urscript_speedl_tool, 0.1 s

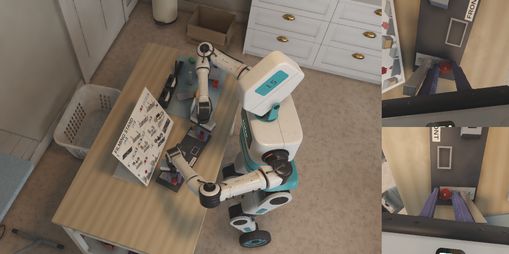R 88 1748 1117, 0 100 0, -82 0 57, 36. L -54 1747 854, 0 100 0, 99 0 -11, 35. Base. Camera 1780, 1 83 56, 100 -2 0

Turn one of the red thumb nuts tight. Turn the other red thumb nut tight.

speedl(in_tool([-0.002, -0.001, 0.008, 0.00, -0.01, -2.04]), a=5) # right
rq_move(182) # right
speedl(in_tool([0.005, 0.003, 0.001, 0.02, 0.03, -2.05]), a=5) # left
rq_move(184) # left
set_base([0.000, 0.000, 0.00])
